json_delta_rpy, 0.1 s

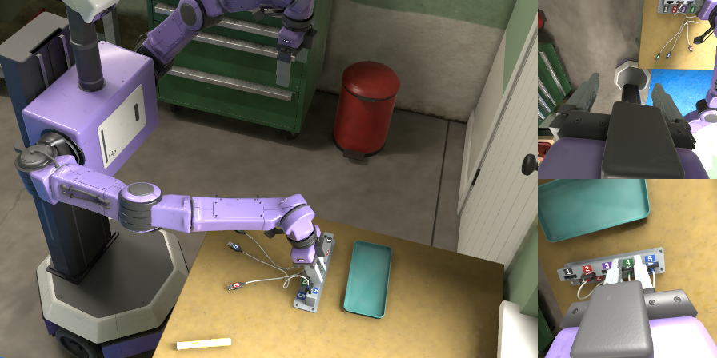R 735 -99 60, 36 7 -93, 17 -99 -1, 25. L 521 155 424, 0 0 -100, 0 -100 0, 94. Camera 959 -1032 1407, -25 63 -73, 90 43 6

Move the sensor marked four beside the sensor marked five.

{"right": {"rotation": {"roll": 0.0, "pitch": -0.1, "yaw": 0.0}, "grip": 0.42}}
